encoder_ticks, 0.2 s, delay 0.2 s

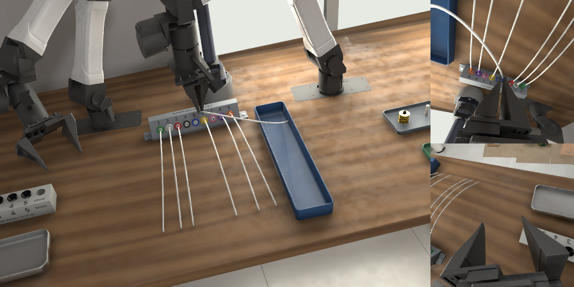R joints -43 -24 145 43 45 109, 317 -334 917, 62 38 -68, 56 -83 4, 75. L joints 71 21 82 77 86 -93, 209 -40 909, -6 -3 -100, 27 -96 1, 5. Camera 1098 -3 1542, -77 -1 -64, 9 99 -12
1563,1771,3695,2542,2565,3286,75,2860,2283,2984,2919,3029,993,5

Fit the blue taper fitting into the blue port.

1563,1771,3695,2542,2565,3286,75,2891,2348,2965,2948,3019,914,0
